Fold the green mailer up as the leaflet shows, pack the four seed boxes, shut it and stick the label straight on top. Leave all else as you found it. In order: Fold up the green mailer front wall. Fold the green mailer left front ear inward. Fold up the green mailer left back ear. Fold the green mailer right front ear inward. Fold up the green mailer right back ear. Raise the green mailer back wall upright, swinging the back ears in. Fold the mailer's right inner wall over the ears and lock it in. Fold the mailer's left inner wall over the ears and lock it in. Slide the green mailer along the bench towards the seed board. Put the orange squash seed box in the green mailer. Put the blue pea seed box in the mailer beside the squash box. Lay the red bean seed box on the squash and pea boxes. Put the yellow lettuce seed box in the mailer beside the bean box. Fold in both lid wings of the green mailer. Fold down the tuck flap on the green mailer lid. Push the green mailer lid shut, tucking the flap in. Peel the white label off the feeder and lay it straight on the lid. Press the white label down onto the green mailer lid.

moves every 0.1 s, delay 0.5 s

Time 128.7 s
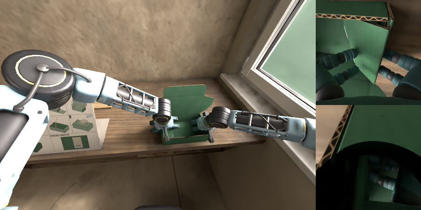C545 R562639345498590544400500494004t519484607i519504606m481505607r481486608e618562275 L513630338508594534401511491034t519526610i519477609m481476610r481525610e448535300 E499545

L496511502504500501500t500495498i500506499m500505498r500492497e497512503
L496508500505500501500t500495498i500506498m500504498e496510503
L497507499504500501500m500503499r500494498e497508502
L497508499
L498508499
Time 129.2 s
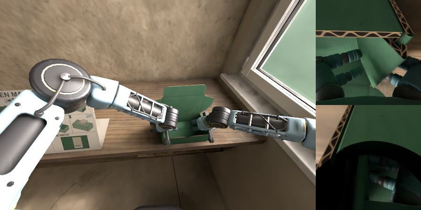C545 R562639345498590544400500494004t519484607i519504606m481505607r481486608e618562275 L511634340496589545400500491021t519521607i519484607m481483606r481520607e454539300 E499545

R500512500 Lt500498499
Li500503500
hold
hold
L498504500t500495497i500507497m500504497r500492496
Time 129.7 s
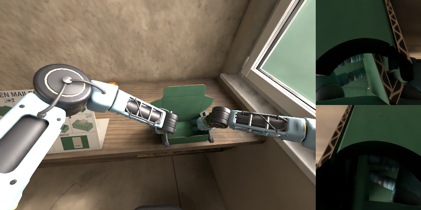C545 R562639345497590544400500494004t519484607i519504606m481505607r481486608e618562275 L510636340495587549400500490015t519517607i519487605m481488604r481516606e453542301 E499545

Li500508497
L498502500t500492496i500511496m500507496r500489495
L498501499m500507496
Li500511495m500507496r500490495
Lt500494496i500511494m500507495r500490495
Li500511493m500508494
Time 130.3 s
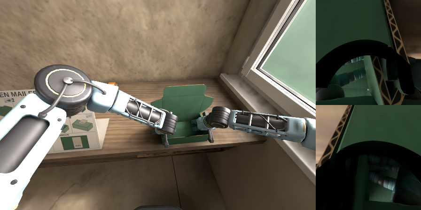C545 R562639345497590544400500494004t519484607i519504606m481505607r481486608e618562275 L510636340495587550400500490014t519517607i519487605m481488604r481516606e453542301 E499545

Lt500494496i500511492m500508493r500489494
Li500512492m500509492
Lt500493495m500509491
Li500513491m500510490r500488493
hold
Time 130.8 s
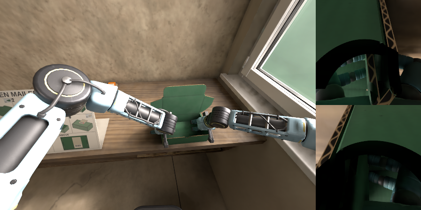C545 R562639345497590544400500494004t519484607i519504606m481505607r481486608e618562275 L509636340495587549400500490008t519514606i519489606m481491604r481513606e452542301 E499545

L500501500501501500500t500493495i500513490m500511489
hold
Lt500495497i500510493m500508491r500491496
L500502500t500497498i500508495m500507492r500493497
L500504500t500498499i500506496m500506493r500495498
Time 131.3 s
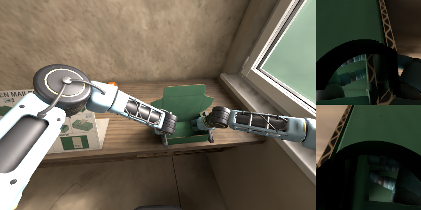C545 R562639345497590544400500494004t519484607i519504606m481505607r481486608e618562275 L509636340495587549400500490007t519513606i519490606m481491603r481513606e452542301 E499545

L500506500t500498500i500505497m500505494r500496499
L500508500t500499500i500505498m500504494r500496500
L499510500i500504498r500497500
L499511500i500503499
L499512501t500498498i500504497m500499502r500494495
L499514501i500504498m500499503r500494496e501512502
L499514501i500503498e500512502
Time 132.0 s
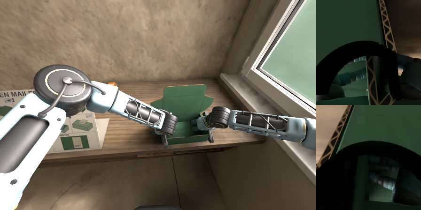C545 R562639345497590544400500494004t519484607i519504606m481505607r481486608e618562275 L509636340495586550400500490007t519514606i519490606m481492603r481513606e453542301 E499545

Lr500495497
R500513500 Lt500498499
hold
hold
R503509501508499501500i500494495m500492494r500510493 L500509502
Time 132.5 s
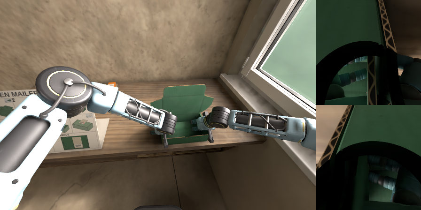C545 R562639345497590544400500494004t519484607i519504606m481505607r481486608e618562276 L509638340495588548400500490006t519514606i519492605m481492603r481513606e452544302 E499545

R506505502511497502500 L500506502r500496498
R507505502t500505497i500495496m500493495r500509494 L499504502
R506506502509498502500r500509494 L499502502t500499499i500501499r500497498
R506506502 L499500502t500499500i500501500r500499500
R506506502508499502500t500504498 L499497501t500501500i500499500m500499500r500501500
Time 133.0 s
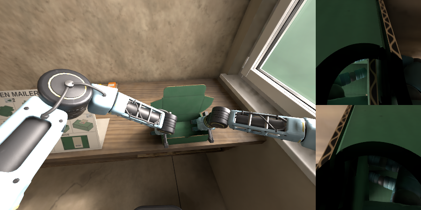C545 R562639345497590544400500494004t519484607i519504606m481505607r481486608e618562276 L509638340495588547401499489006t518514606i519492605m481491604r481513606e452545302 E499545

L499484498t500504500i500498500m500497500r500503500
Ri500494496m500494495r500509494 L500469494t500501500i500500499m500500499r500501500
L501457490t500502500i500499499m500498499r500502500
R503506503i500494497 L499453486500500500500t500505500i500494499m500494499r500506500e487468492
R495505512 L492454481497500500500t500506501i500489500m500491501r500507502
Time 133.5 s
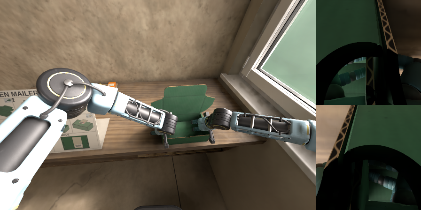C545 R563638345497588547400501492004t519485607i519505607m481506608r481485608e619562273 L509638340495588548401499490007t519514606i519491606m481490605r481513606e452545301 E499545

R486505523 L484456476492500499500t500505502i500489500m500492501r500507502
R478504532 L473459468486500498500t500504502i500491500m500493501r500506503
R474503535502501500500 L463462462481500498500t500504503i500493501m500496502r500505503
R471503535i500496500r500508494 L458464457478500497500i500497502m500498502
R471502534 L459466456477500498500t500502501i500498502
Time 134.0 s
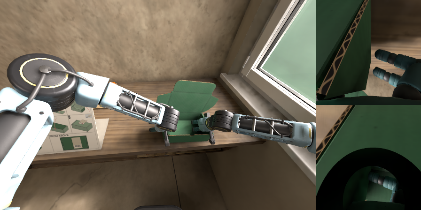C545 R562639345495586550400499492004t519486607i519506603m481505607r481485609e619562271 L509623336495587549400500491020t519519607i519483608m481481608r481518606e448537299 E499545

R472502533e469504527 L471476467483500499500i500499501e463494485
R473501533e467503526 L485487482
R473501534502501501500
R473501534
R472500533
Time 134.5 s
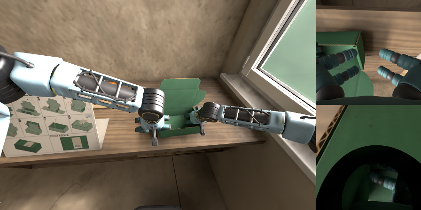C545 R554639358496586551400500492004t519484607i519504604m481506607r481485609e611564282 L496607320498596529400500491035t519525610i519475610m481475610r481525610e430526294 E499545

R472500533
R473500532
R475499530502501500500
R479499525
R484499518
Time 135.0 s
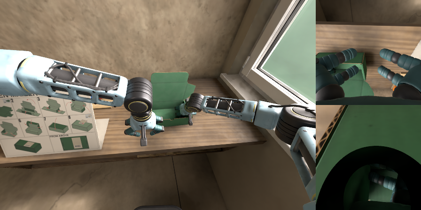C545 R542639372496586551400500493004t519484607i519504604m481506607r481485609e597565292 L491602314498598518400500491036t519526610i519474610m481474610r481525610e421525290 E499545

R491499510
R496498504t500504498i500497498m500495496r500506496
R499498501t500501499i500499499m500498499r500502499
R499497500t500499500i500501500m500501500r500499500
R499497499t500498500i500502500m500502500r500498500
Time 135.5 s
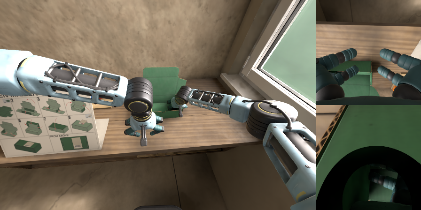C545 R533638385497586551400500493004t519484607i519504605m481506607r481485609e582567299 L491602314498598517400499491036t519526610i519474610m481474610r481525610e421524290 E499545

R500494498501500501500i500501500m500501500r500499500
R501482494t500498499i500502499m500502499r500498499
R501468490t500495500i500508501m500508500r500495500
R502457487t500495501i500513503m500514500e518477498
R504453485t500494502i500514503m500517500r500495500e520474496
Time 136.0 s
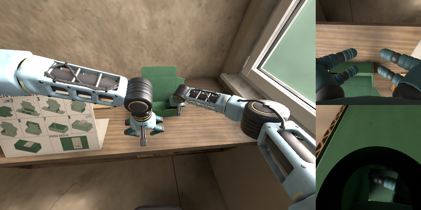C545 R531638387497585552400500493006t519483608i519505605m481507608r481484610e578568300 L491602314498598517400499491036t519526610i519474610m481474610r481525610e421524290 E499545

R510455481496500500500t500497501i500511503m500511500
R518458476492500499500t500499500i500508502m500506501r500496500
R530461470485500499500i500505502m500501501
R540463465480500498500t500499501i500504502m500502502r500497501
R547465461477500498500
